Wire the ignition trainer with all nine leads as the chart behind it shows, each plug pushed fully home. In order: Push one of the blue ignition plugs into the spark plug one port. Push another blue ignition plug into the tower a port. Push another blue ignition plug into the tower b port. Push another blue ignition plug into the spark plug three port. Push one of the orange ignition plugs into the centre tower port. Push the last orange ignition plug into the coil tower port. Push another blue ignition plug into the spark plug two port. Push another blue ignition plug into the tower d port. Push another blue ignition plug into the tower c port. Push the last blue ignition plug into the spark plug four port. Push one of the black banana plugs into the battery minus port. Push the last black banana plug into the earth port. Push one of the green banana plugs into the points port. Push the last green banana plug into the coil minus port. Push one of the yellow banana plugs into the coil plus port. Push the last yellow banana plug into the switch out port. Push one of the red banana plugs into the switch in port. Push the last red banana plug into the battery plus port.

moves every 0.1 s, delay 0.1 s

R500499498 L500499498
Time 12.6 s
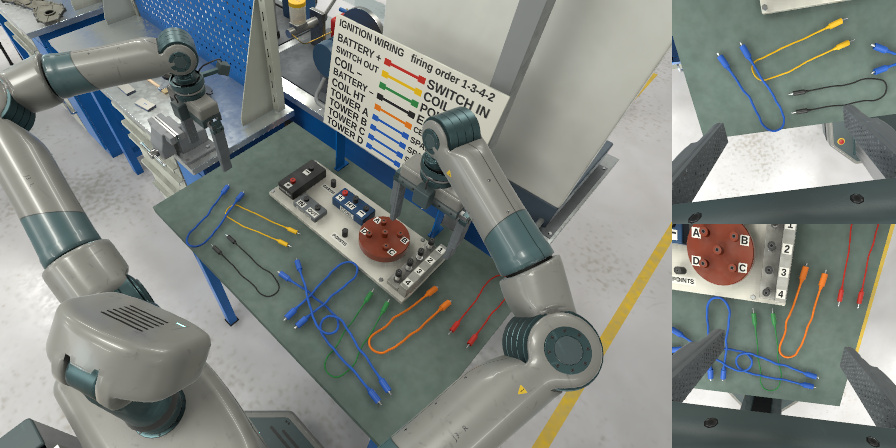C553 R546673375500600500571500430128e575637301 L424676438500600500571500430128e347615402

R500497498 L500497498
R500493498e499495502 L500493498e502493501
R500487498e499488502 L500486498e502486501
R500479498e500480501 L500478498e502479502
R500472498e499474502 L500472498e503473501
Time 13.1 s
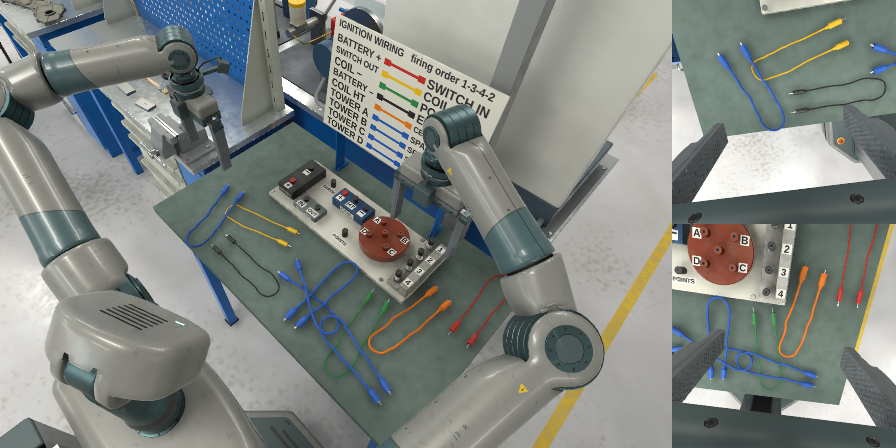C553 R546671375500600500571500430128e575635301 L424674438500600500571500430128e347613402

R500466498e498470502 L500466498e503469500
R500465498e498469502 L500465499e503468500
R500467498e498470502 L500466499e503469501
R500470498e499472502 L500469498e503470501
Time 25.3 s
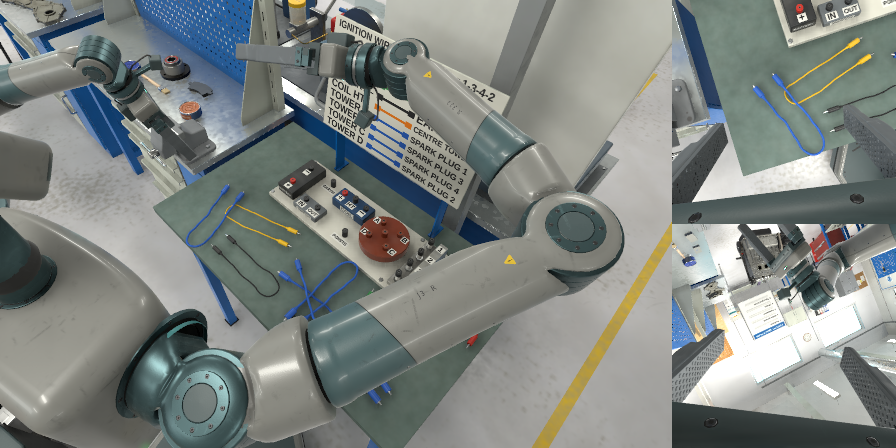C553 R471600423412514546456439434128e567598315 L404675448528594520558500419128e304635427

R583510524455539552500e514513457
R589525518456538552500e513515457
R591539510457538551500
R590551501459538550500
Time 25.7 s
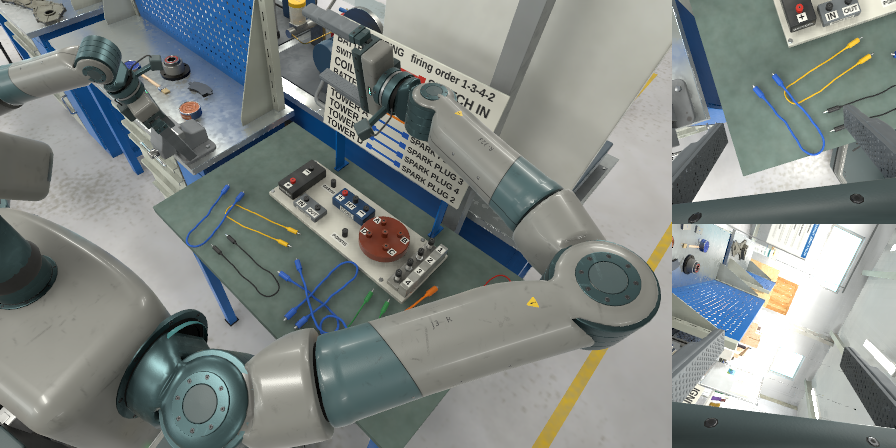C553 R496601431436500577488401490128e572602300 L404675448528594520558500419128e304635427

R586562492461537549500
R580570482463537547500
R572576472464535544500
R563578463466534541500
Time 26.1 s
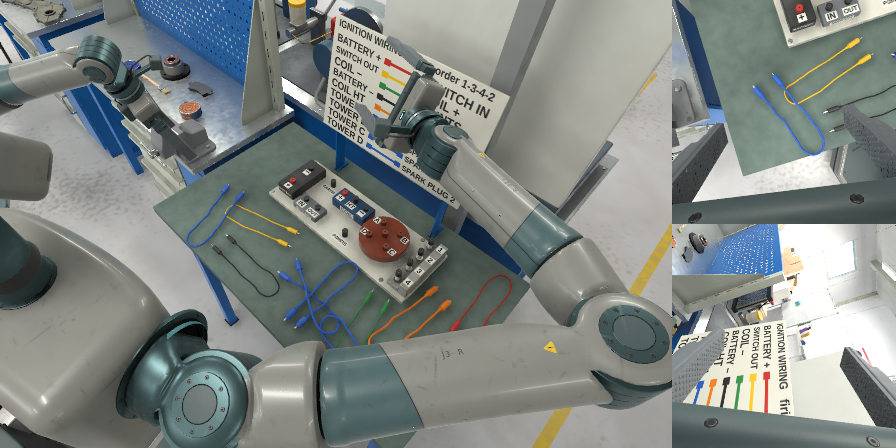C553 R527622429474515595553420527128e575607284 L404675448528594520558500419128e304635427

R553577456468532537500
R543575451471531534500
R534570449473529531500e500508475
R526564449475526527500e499505479
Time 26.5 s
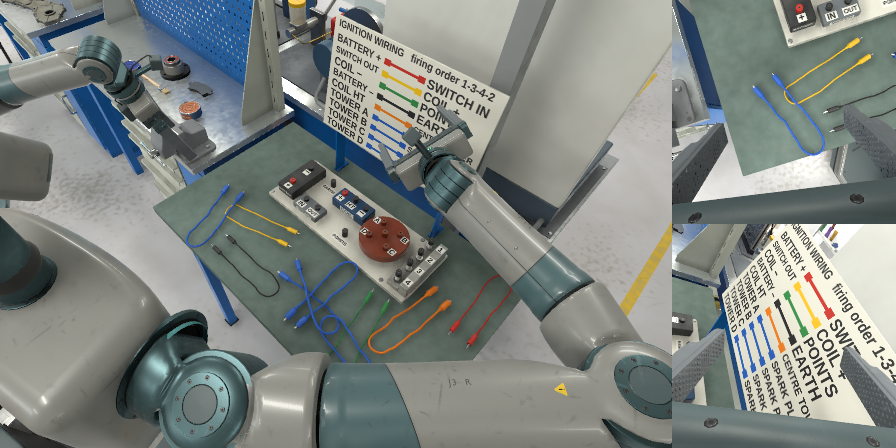C553 R542643418493538592586455525128e575610276 L404675448528594520558500419128e304635427

R519556451478523523500e499504481
R513549454480520520500e499504484
R509541459483517516500e499503488
R505532465486514513500
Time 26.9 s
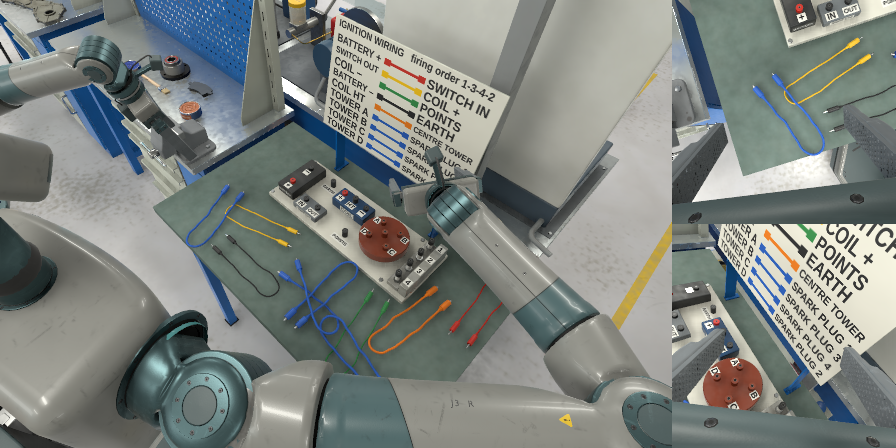C553 R550663402503559581599486506128e575613268 L404675448528594520558500419128e304635427

R502524472490511510500
R501516481493507507500
R500509489
hold
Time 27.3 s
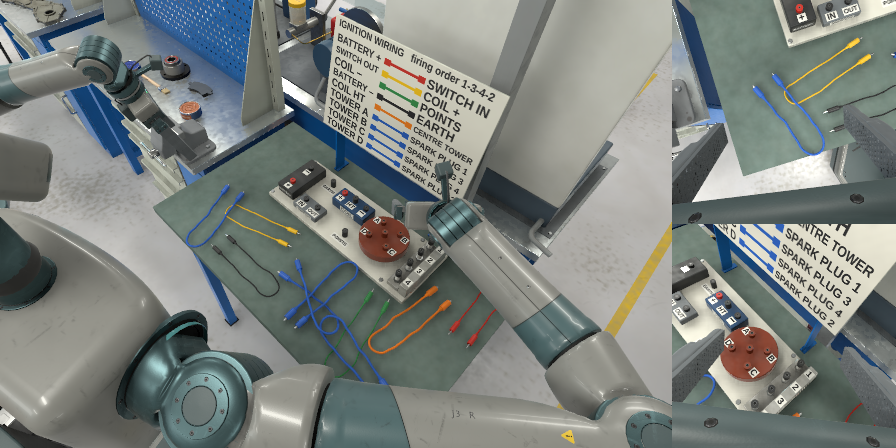C553 R551672393505569572600499494128e574614264 L404675448528594520558500419128e304635427

R499500497499501500500
R499499498
hold
hold
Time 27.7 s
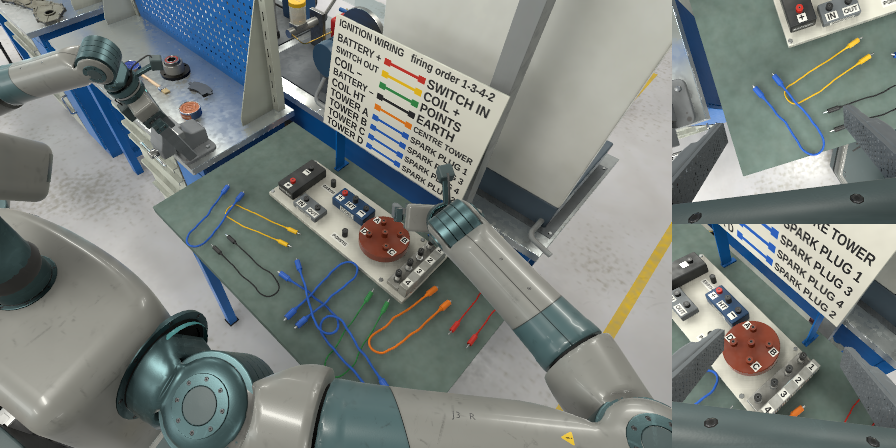C553 R551673392505571571600500492128e574614264 L404675448528594520558500419128e304635427

hold
hold
hold
R499498499
hold
R499498498
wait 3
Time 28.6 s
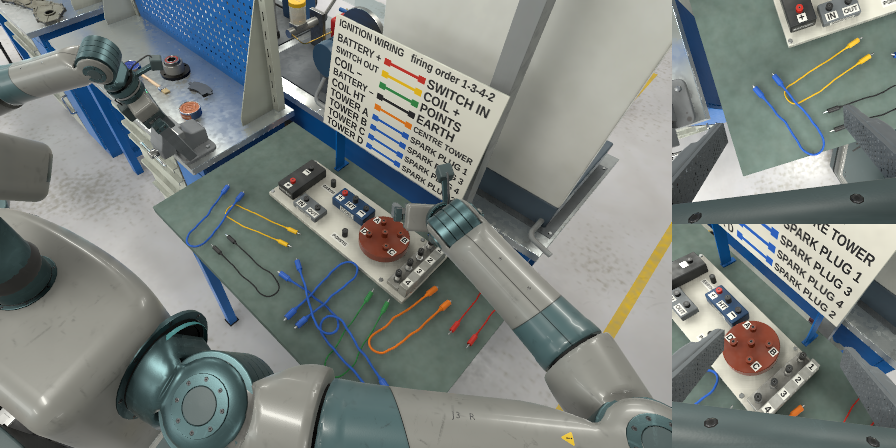C553 R551673391506571571600500492128e574614264 L404675448528594520558500419128e304635427

hold
Le498492500
Le496483499
Le496478499
Re500500503 Le496477498
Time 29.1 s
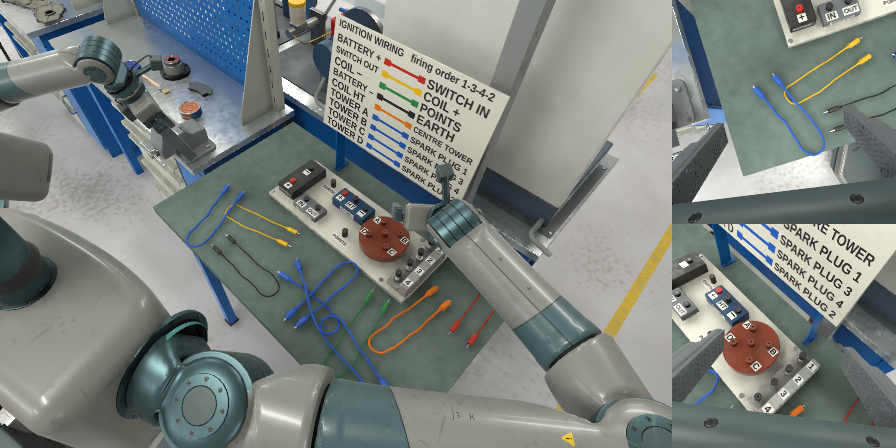C553 R551673392506571571600500492128e574614264 L404675448528594520558500419128e304633427

Le496477499
Re500500503 Le497478498
Le498478498
Le498479498
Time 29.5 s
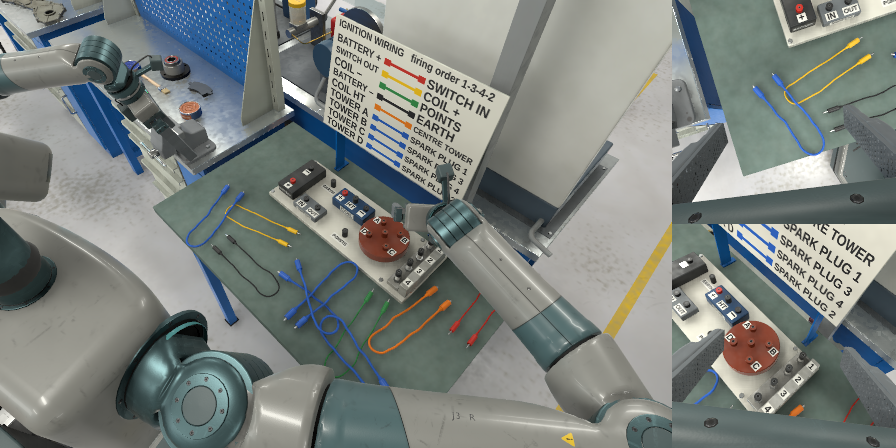C553 R551673391506571570600500492128e574614264 L404675448528594520558500419128e302625427

Le498479498
Le499478498
Le500477498
Le500478498
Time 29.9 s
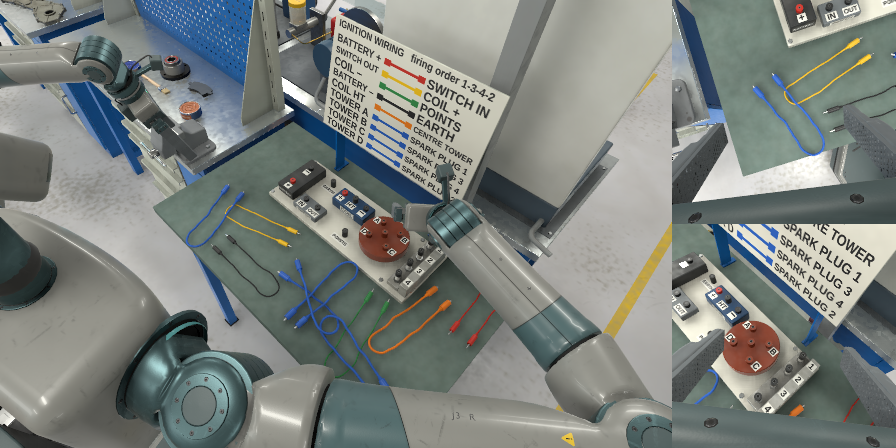C553 R551673391506571571600500492128e574614264 L404675448528594520558500419128e301616425

Le501479498
Le501479498
Le503477498
Le501476497
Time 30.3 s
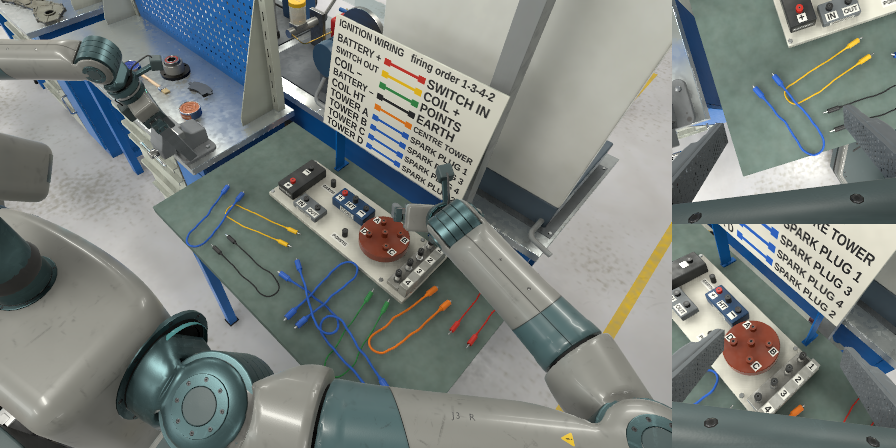C553 R551673391506571571600500492128e574614264 L404675448528594520558500419128e301610425

Le502476497
Le504475497
Le505474497
Le506473497
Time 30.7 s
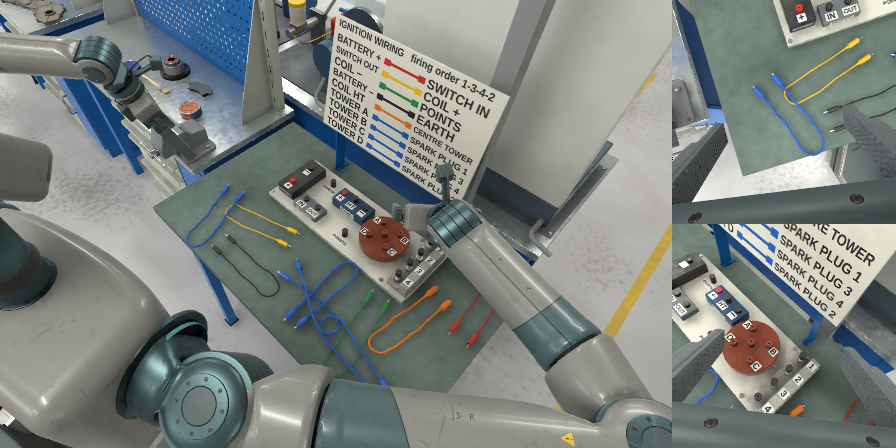C553 R551673391506571571600500492128e574614264 L404675448528594520558500419128e301604424

Le506472496
Le508470496
Le508469495
hold
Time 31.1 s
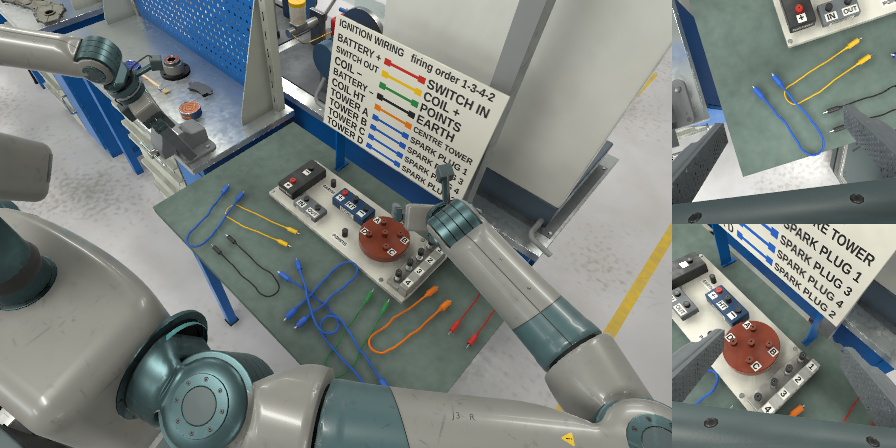C553 R551673391506571571600500492128e574614264 L404675448528594520558500419128e303595422

hold
hold
hold
hold
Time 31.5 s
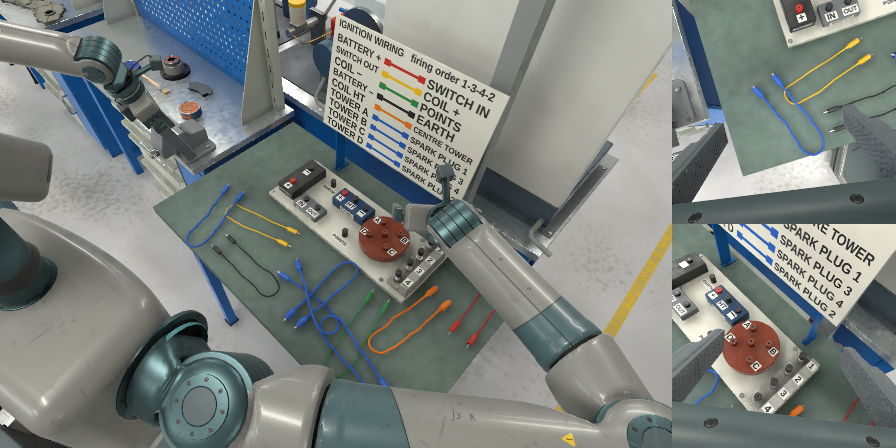C553 R551673391506571571600500492128e574614264 L404675448528594520558500419128e304590421

R498503495497499499500 L506504497501501499500
R496509488493498497500 L515511495501502497500e509512511
R493520478487497494500 L530524492502504495500e516526521
R491529469481496491500 L542536490503505492500e524537528
R490536462476495489500 L553544488504506490500e534540533
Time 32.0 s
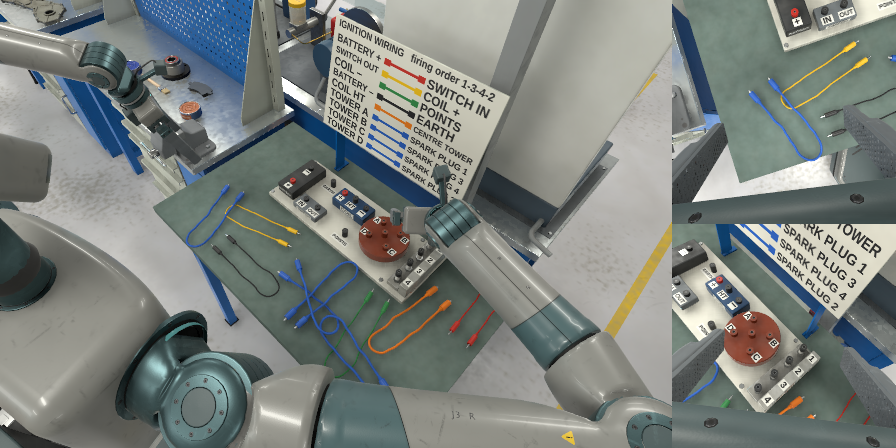C553 R550676387507576564600496495128e575613265 L410679447531593520556499417128e309596426

R489540458473494488500 L559548485505507489500e541537534
R489542455471493489500 L560551479505508488500e546538532
R489543453470493489500 L559552473506508488495
R488542452470493490500 L557552468506508487500
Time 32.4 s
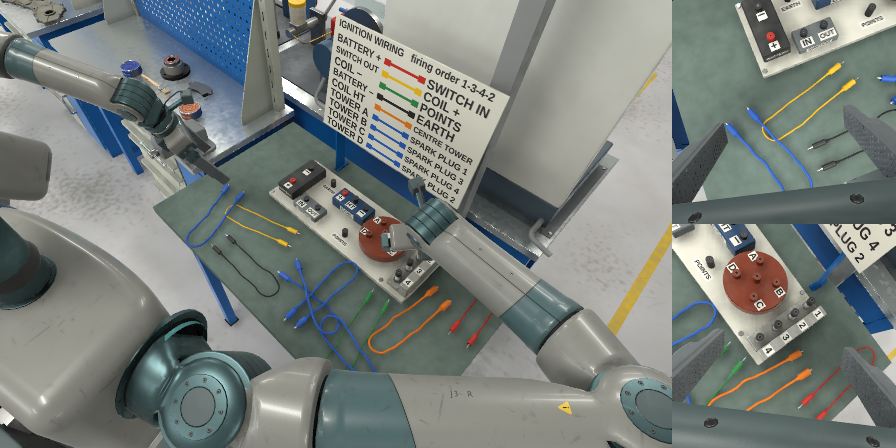C553 R547688377513589544599484503128e575610272 L426693443540589522551498414128e319604434

R488541452470493490485 L555552464506508487492
R487542452469492491500e499505550 L551551459506508487500
R486542452469492492460e497511554 L547550454506507488500
R486542451469492493460e496516554 L541548450506506488500
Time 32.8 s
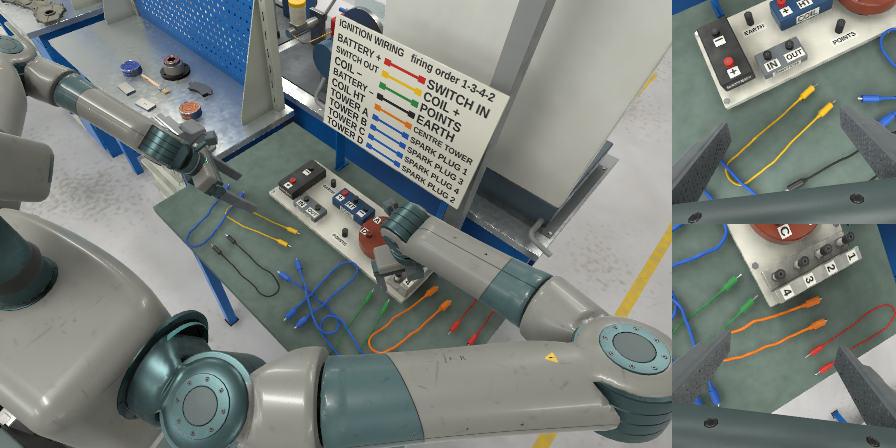C553 R544702362520597515596477517113e575609285 L443710433553582523543498410120e333622442

R486542450469492494460e495525552 L537544450506506489500
R486542449469493495473e493530551 L529535457505505490500
R485541449469493495500e490533553 L521526468504504492500
R485541450469493496500 L512515480
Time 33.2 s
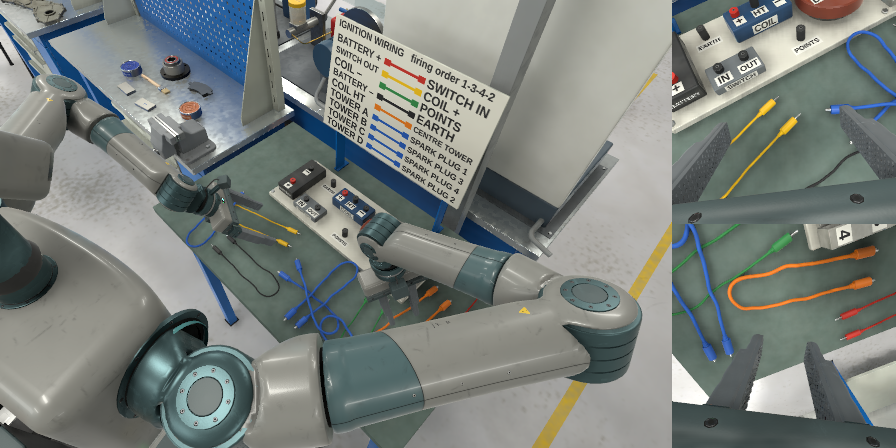C553 R539716346527595484592479533046e574616301 L456725418563574524537500407120e345645443

R485541451469493497500
R486540453470493498500 L502502496
R487537455472494498500
R490530464477495498500
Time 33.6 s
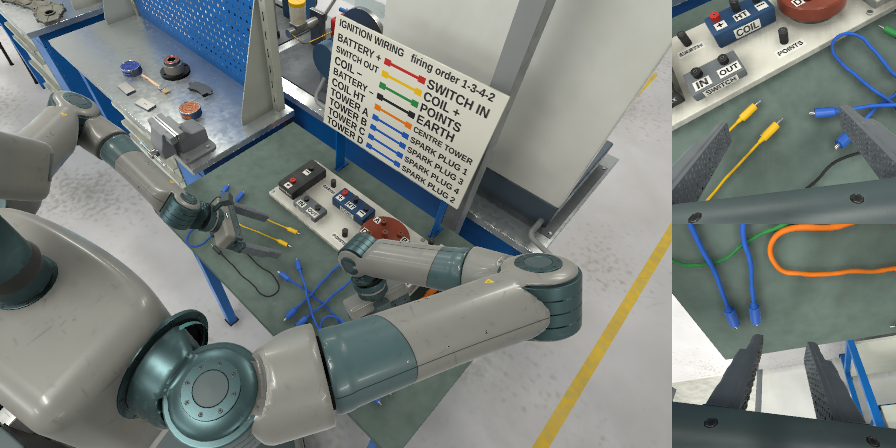C553 R535729331532584456589490545046e570627317 L459728414566571525535500406120e348652442

R492522473483497499500
R495512484
R497506491495499500500
hold
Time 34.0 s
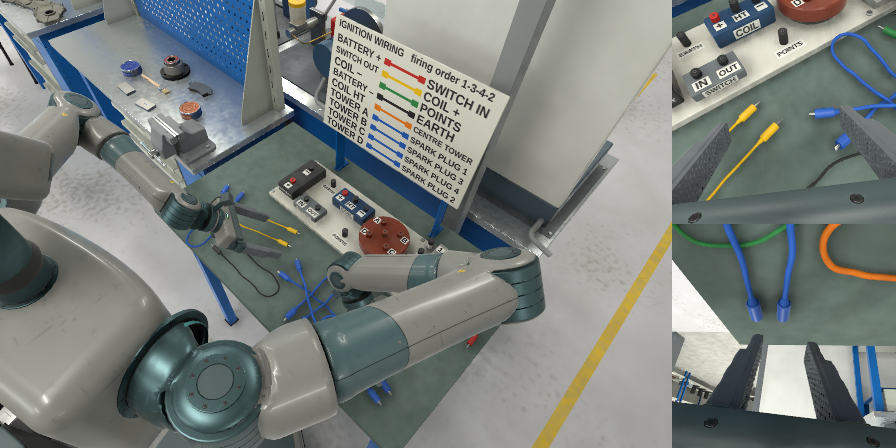C553 R532737321536572440586499550046e565638326 L459729414567570525535500406120e348652442

R499500498
hold
hold
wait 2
L498500500
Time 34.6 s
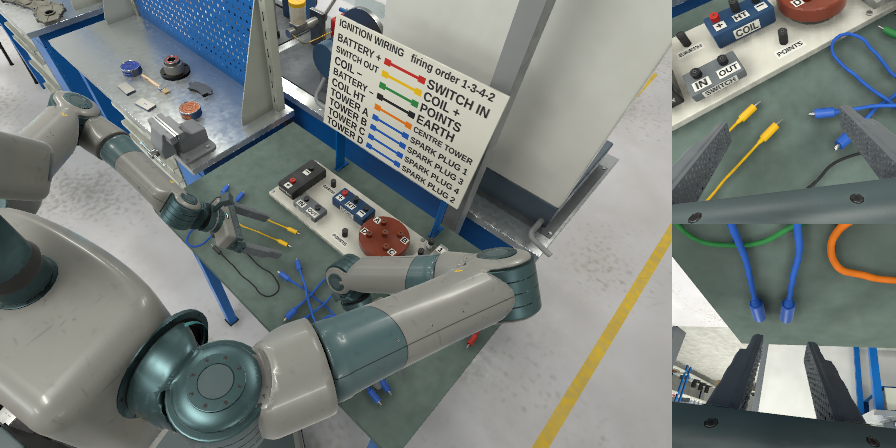C553 R532738320536571439586500551046e565639326 L459729414567570525535500406120e348652442

hold
hold
hold
hold
R499503499501500500495
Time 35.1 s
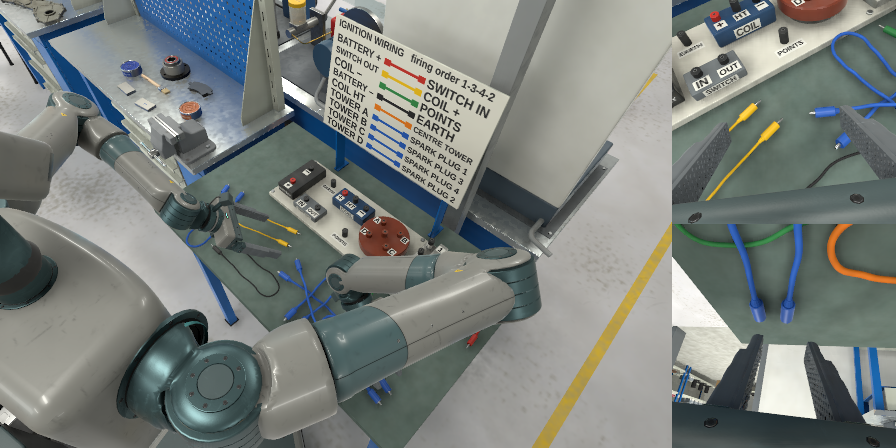C553 R532738320536571439586500551046e565639326 L458729414567570525535500406120e347652441

R499508499501499501485
R499514498502498501500e500512496
R499518498503497501497e501519491
R499521498e500522491
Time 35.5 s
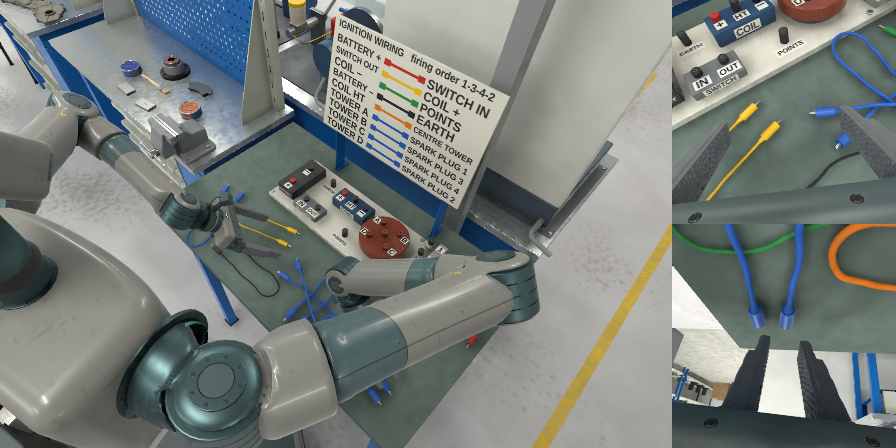C553 R532742320536572441585500552028e565642325 L458729414567570525535500406120e347652441

R500522498502498501500
R500520499
R500517499
R499513500
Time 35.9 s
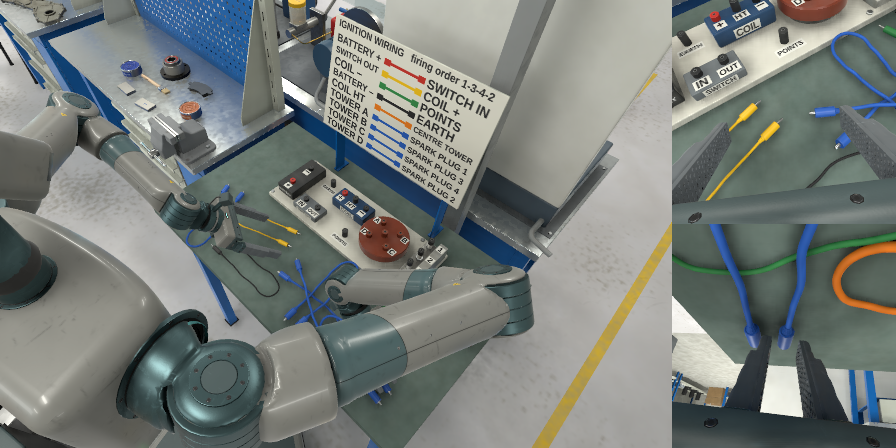C553 R532748320537573442584500554028e564647324 L459729414567570525535500406120e347652441

R499508499
R499504499
R499503499500500500472
L500499499
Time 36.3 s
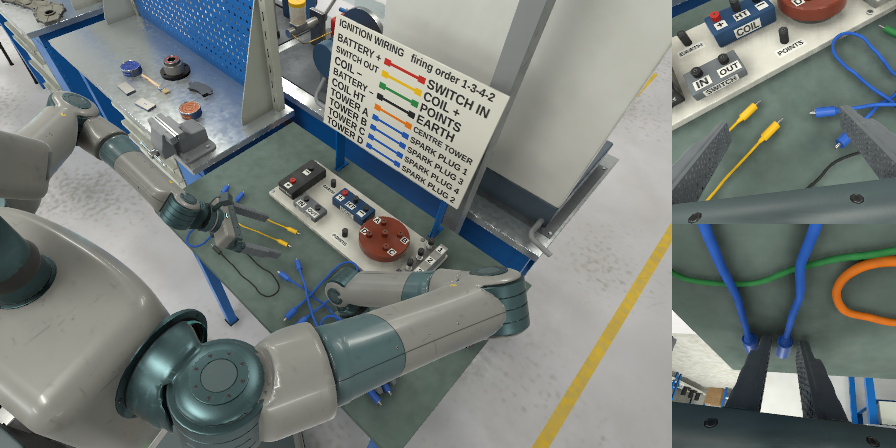C553 R532750320537573442584500554027e564648324 L458729414567570525535500406120e347652441

hold
hold
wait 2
R500499499
R499494500
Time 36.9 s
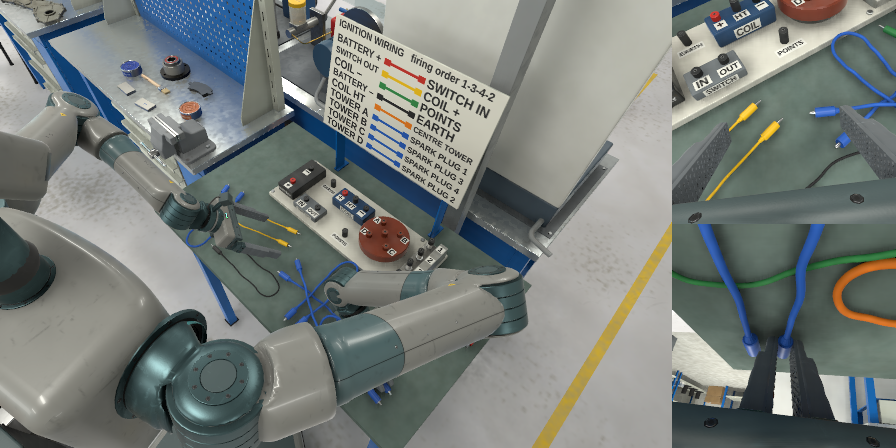C553 R531750320537572442584500554014e563649325 L458729414567570525535500406120e347652441

R497483506502500501500
R494472514503500502500
R489461526504499504500
R485454537505499506500
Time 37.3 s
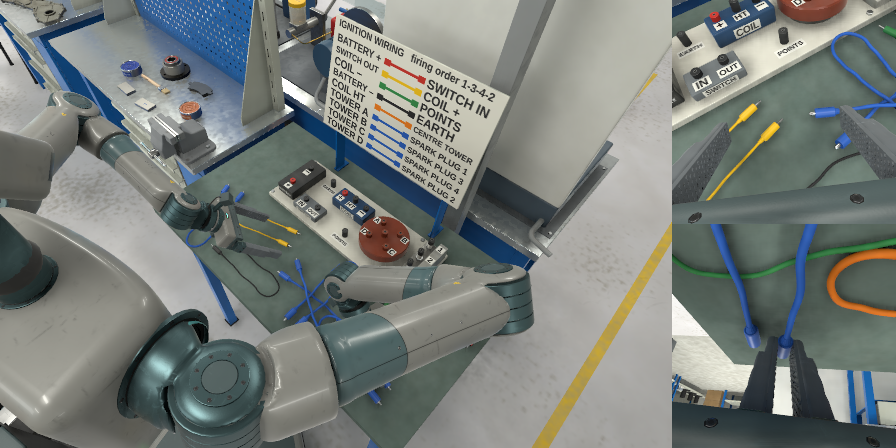C553 R531745323536574444584500554014e564646324 L459729414567570525535500406120e347652441

R482450545507499509500e501461510
R480449551509499511500
R479449554512498513500
R480448555513498515500
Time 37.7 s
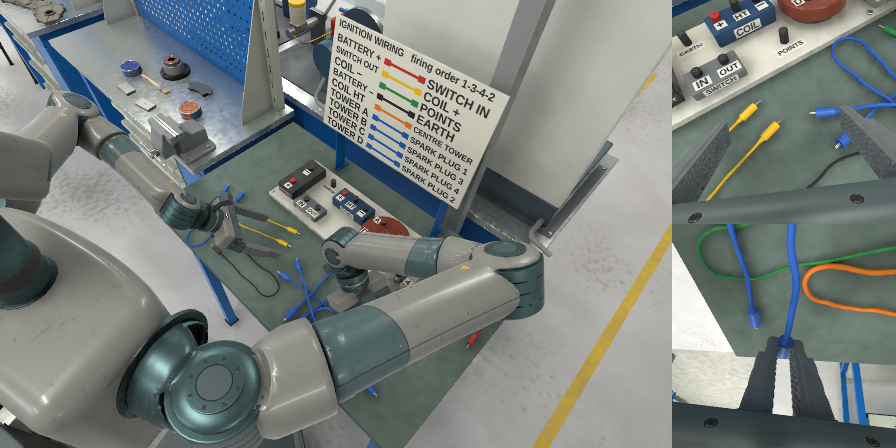C553 R525729338529582451583504555014e565635326 L459729414567570525535500406120e347652441

R480446555514497515500
R480444554515497516500
R481438551515497516500
R483432546516497516500e506463481
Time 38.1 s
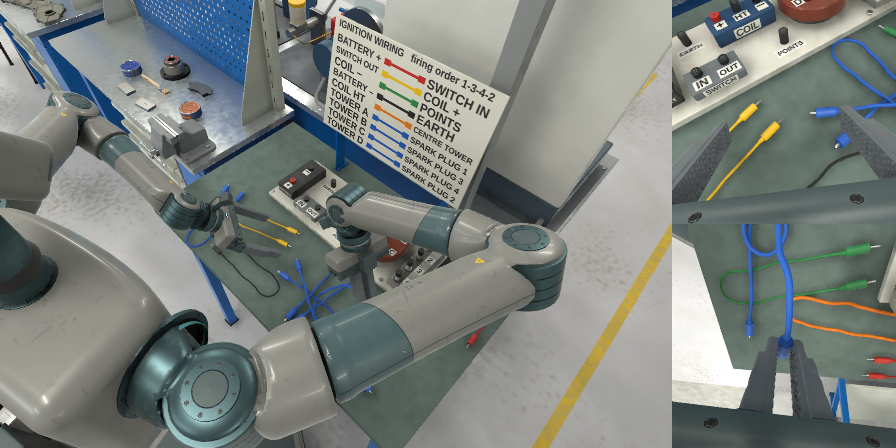C553 R518710358514593467580509559014e567620324 L459729414567570525535500406120e347652441

R488425535516497515500
R492422524516497515500
R497421512516497515500
R500424504516497515500
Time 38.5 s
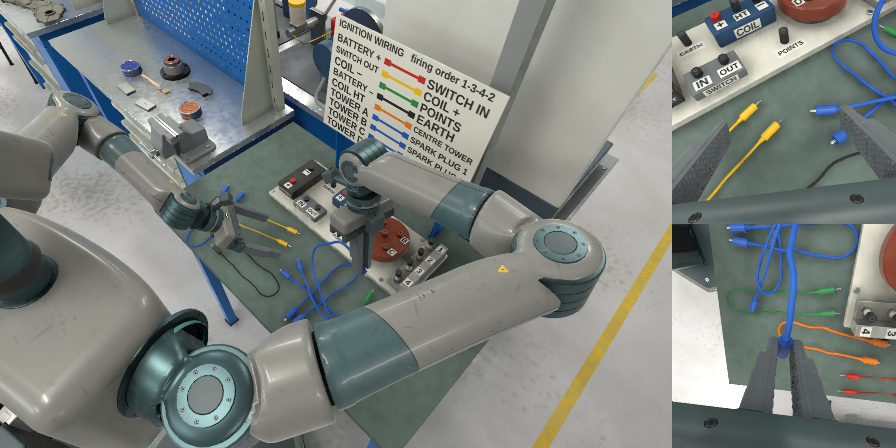C553 R516689367501598482577511563014e569611317 L458729414567570524535500406120e347652441

R503429499516497515500e511482444
R505435498516497515500
R508448497516497514500
R510463497516497514500 L500500498
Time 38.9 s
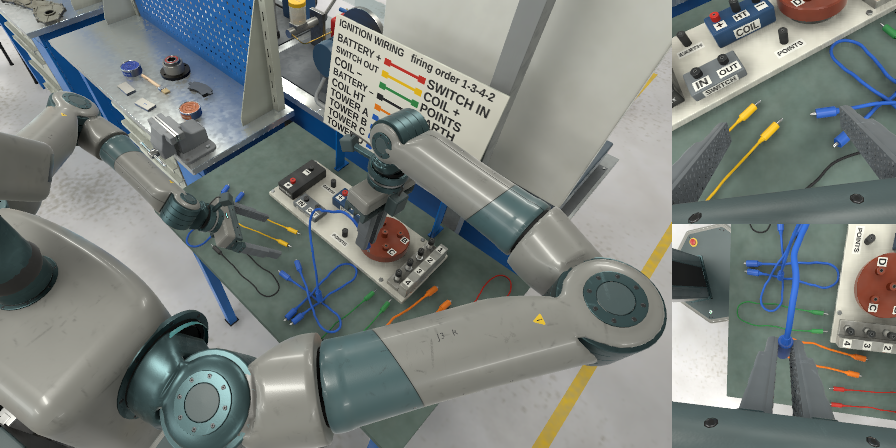C553 R517667367485599500573511568014e573605299 L459729414567570524535500406120e347652441

R512482497516497514500 L504500493
R514497497516497514500 L511502484
R515509498517497514500 L522505469e540519499
R516516498517498514500 L531508454e558528496
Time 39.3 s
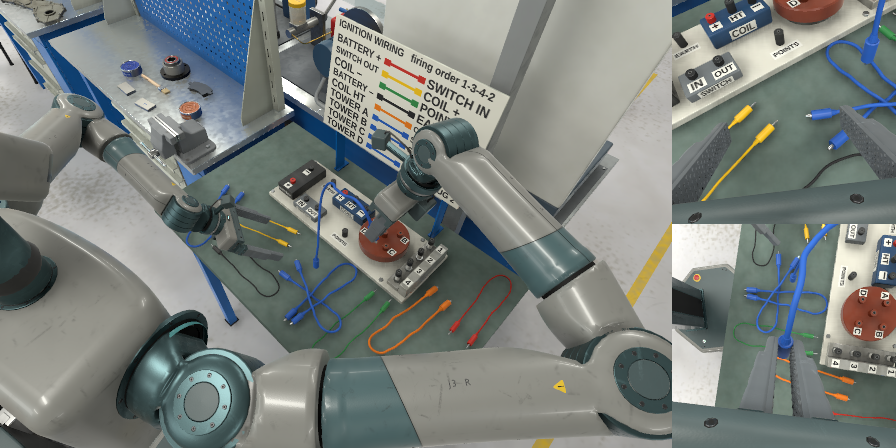C553 R521662367468593518568509572014e575611277 L462729410567570525535500406120e352655441

R516524498518498513500 L537509442e571536490
R516532499518498513500 L539509434e577542482
R514544499517498512500 L537509429e577545475
R513554500516499511500 L534509427500500500500e576545468
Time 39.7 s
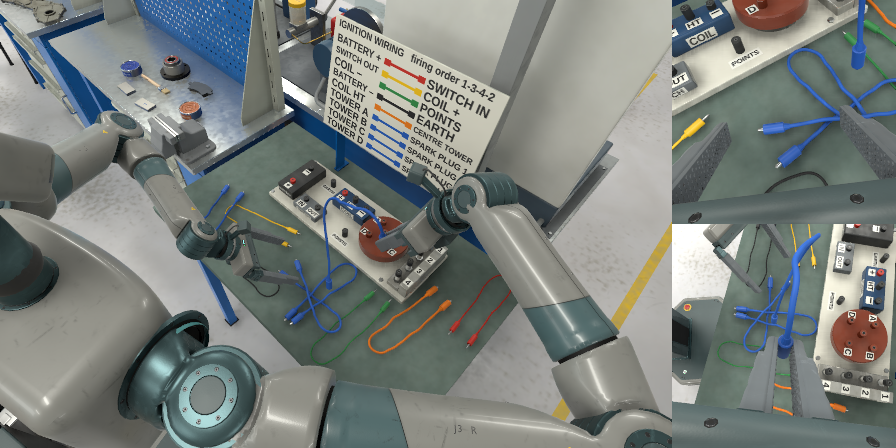C553 R526669367456584532565506575014e575619264 L472732393566571525535500406120e369664439

R511559500513499509500 L530508428e572543462
R510556500511500507500 L527508431e565540459
R507545499508500505500 L522506443500500500500e552531463
R506532499506500503500 L516504458
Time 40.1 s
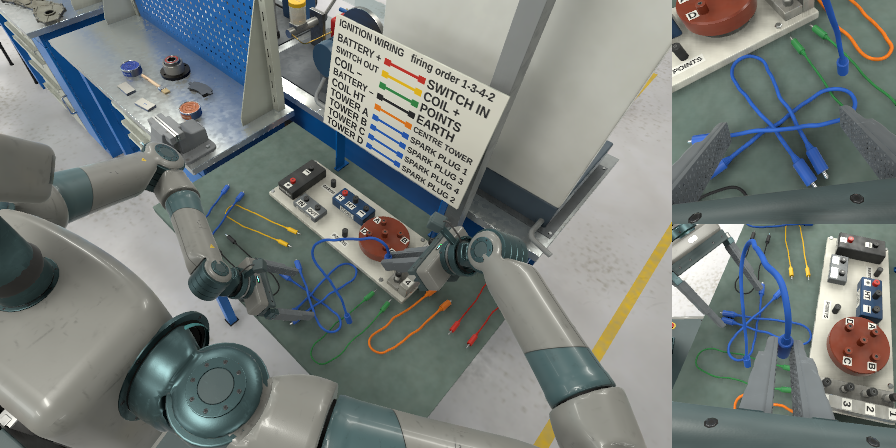C553 R530689367446573543564501577014e573628254 L483736368566571525535500406120e397681425

L508502475
R500508500
L500500495
hold
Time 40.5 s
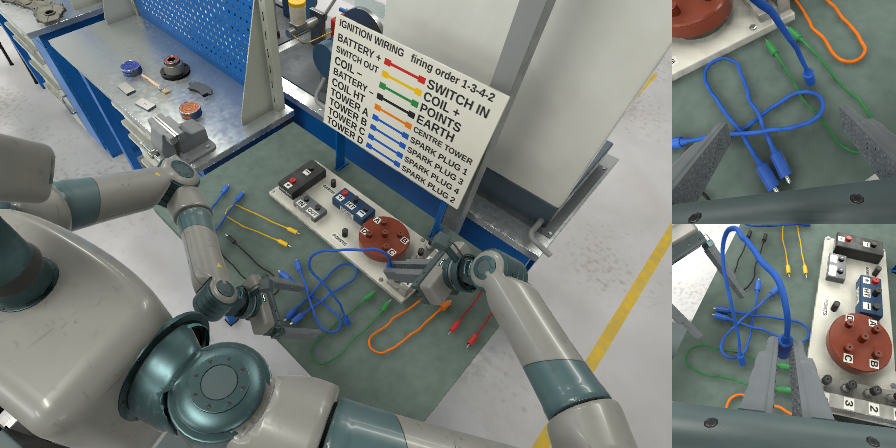C553 R531694366445571545564500577014e573629253 L485736362566571525535500406120e402684421

hold
hold
hold
hold
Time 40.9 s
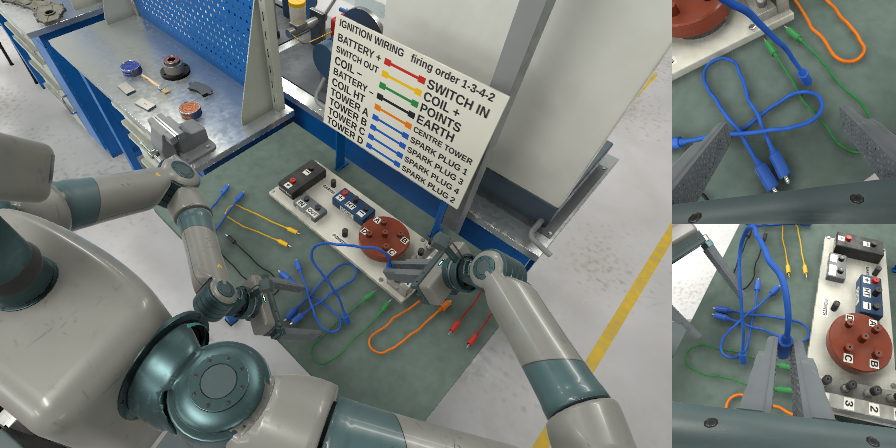C553 R531694367445571545564500577015e573629253 L486736362566571525535500406120e402684420

R497498500 L498499500
hold
hold
R498498500
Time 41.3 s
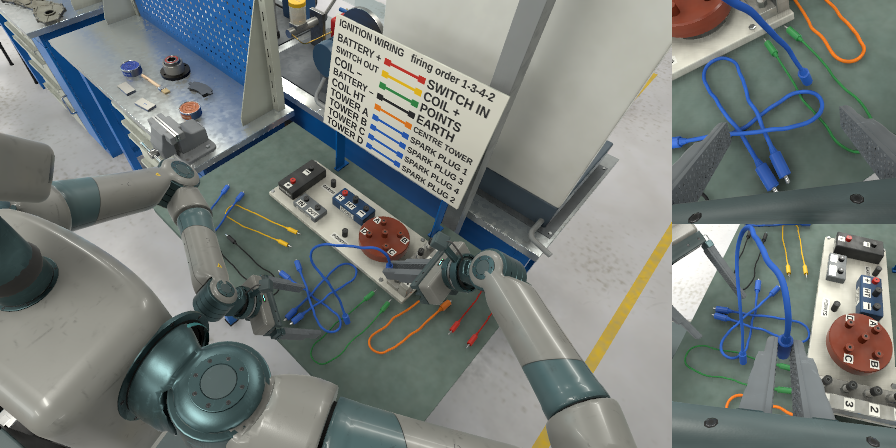C553 R531694367445571545564500577015e573629253 L486736362566571525535500406120e402684420

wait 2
L503502499499500498491
L510505498497499496469
L520511496494499492500e494510495
L529515494492499488478e492515492
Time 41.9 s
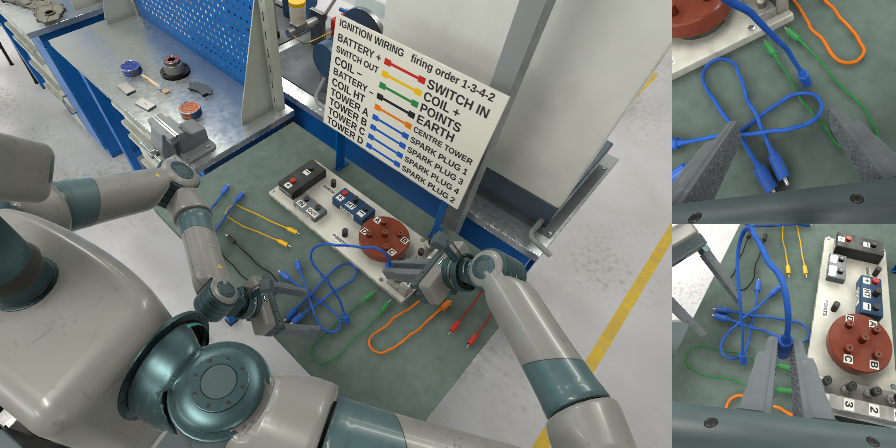C553 R531694367445571545564500577015e573629253 L487737362567570524535499406089e401685420

L534519493490499486500e490519489
L536519493490499486485e491521487
L534516495492499488500e494517488
L531511498494500490488e499512490
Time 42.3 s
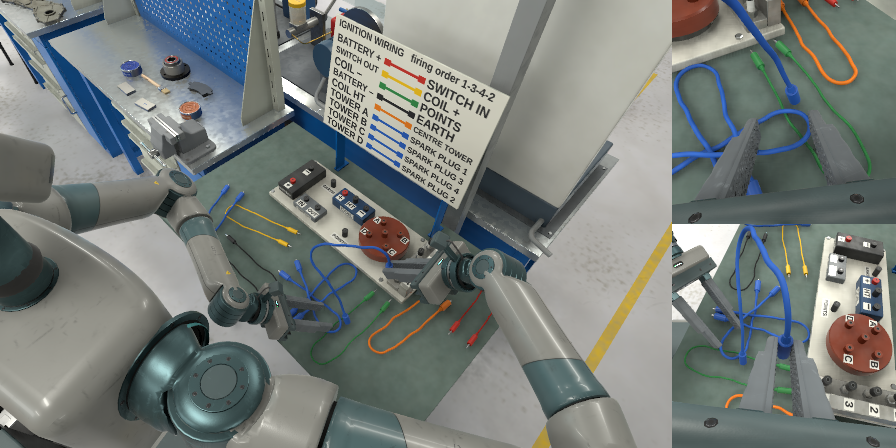C553 R531694367445571545564500577015e573629253 L497743360575563519536485408052e399690417

L527506502e504504494
L523502505498500496495e508499498
R498499500 L517499505
L512499504
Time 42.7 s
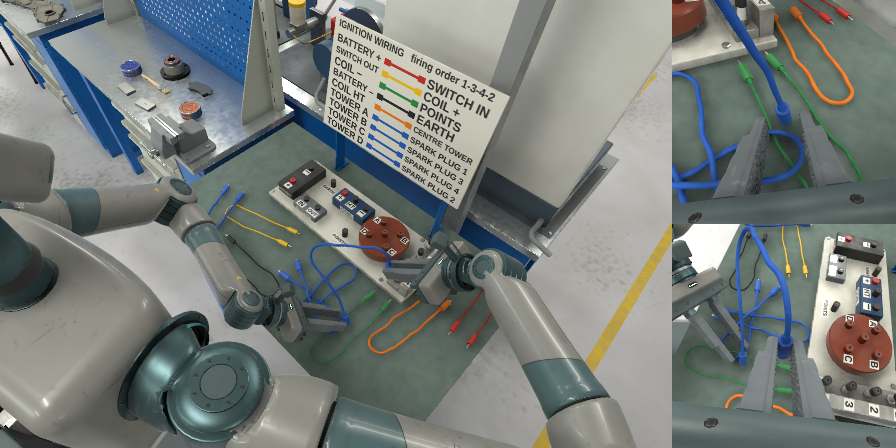C553 R531694367445571545564500577015e573629253 L507746360580558516534477409035e399693414

hold
L503498501
hold
L499499500500500500465
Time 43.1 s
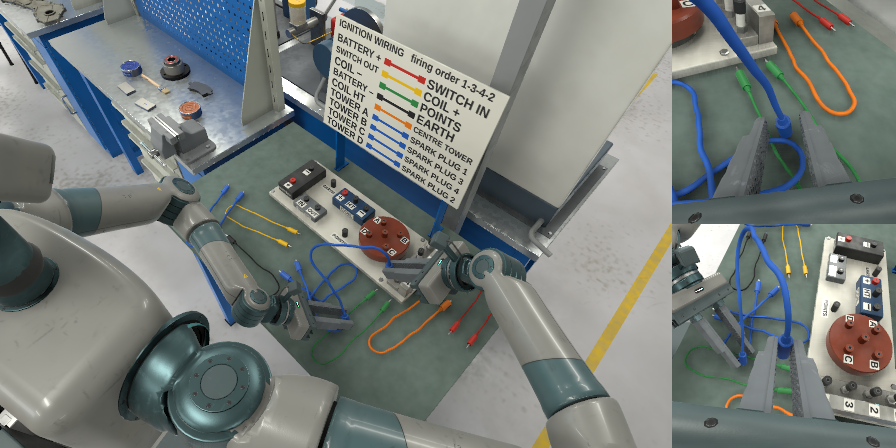C553 R531694367445571545564500577015e573629253 L510746362581557516534477409035e401692414

hold
hold
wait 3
R500497502500501500500
R503497505499504500500
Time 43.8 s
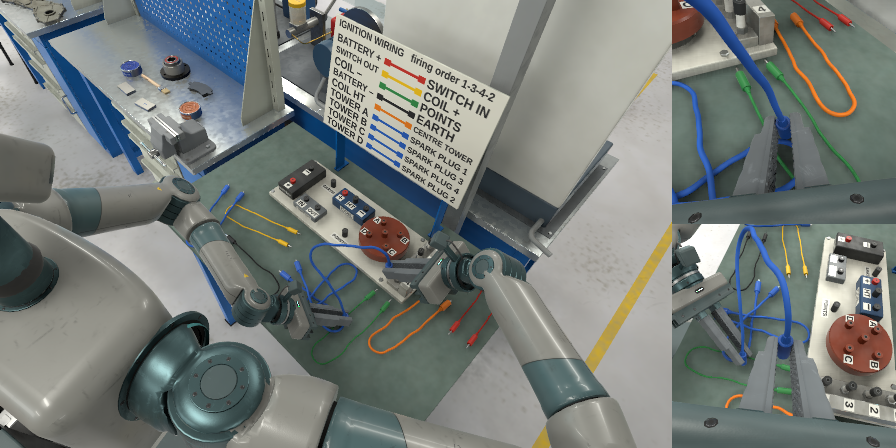C553 R531694367445571545564500577015e573629253 L510746362581557516534477409014e401692414

R509499513498508499500
R516504521497512498500 L499498500
R522511529497517497500 L499492500
R526516534497520497500 L500485502
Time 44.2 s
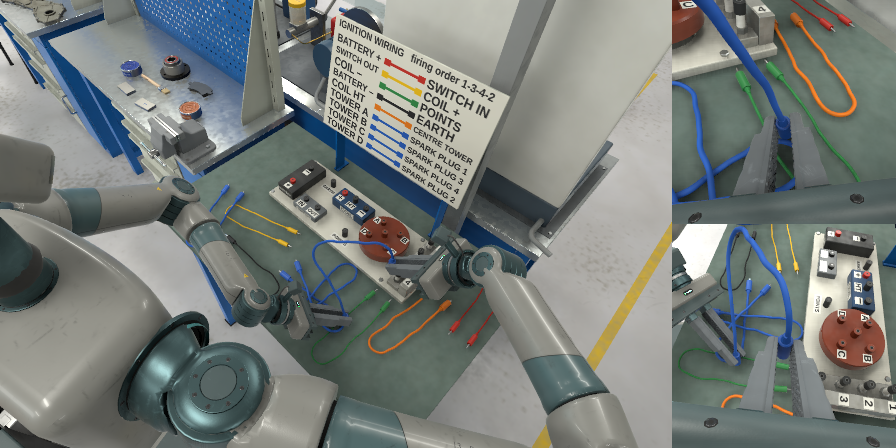C553 R535694371450572548570501571015e573629256 L510746362581557516534477409014e401692414

R528519536497522497500e505500524 L504475510501501501500
R528520537498522497500 L508469520501501502500e510470519
R529521537498523497500 L514469535503502503500e510460525
R529521538499523498500 L518472546503502504500e509454527
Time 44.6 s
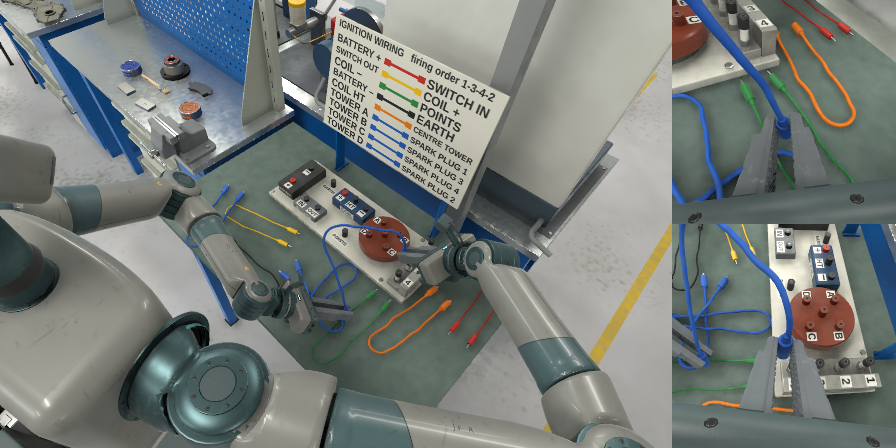C553 R543700381462575554583502555015e575629262 L511740364580558516534478409014e402688417

R528521538500523498500 L521476554504502504500e508451528
R528521537502523499500 L523477558505502505500e508450526
R529521537503523499500 L524478560505502505500e509449523
R529521537503523500500e500517529 L524478560505503505500e509449520
